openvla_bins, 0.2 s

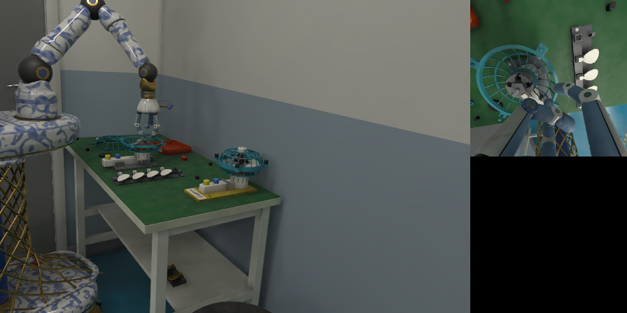R -359 -95 1534, -5 96 28, -10 27 -96, 29, tips 0 29 103, 17 9 147, -16 10 147. Base. Camera 509, 9 -96 -27

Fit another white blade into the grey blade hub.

150 151 111 133 60 113 51 128 128 128 128 128 128 128 128 128 128 128 128
